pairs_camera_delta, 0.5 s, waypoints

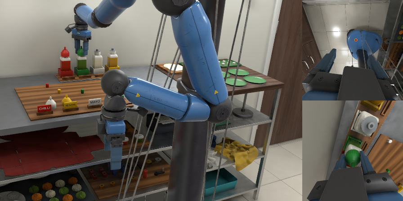R -376 -262 1998, -7 92 38, 86 25 -44, 42. L -113 160 1073, -7 92 38, -27 -38 88, 94. Base. Camera 673, 7 -92 -38

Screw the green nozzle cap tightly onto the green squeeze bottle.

R: position x=+0 y=+0 z=-1 rotation rx=-3.5 ry=+40.9 rz=+16.5 grip=-3 | L: position x=+0 y=+0 z=+0 | base forward=+0 left=+0 turn_left=+0.0
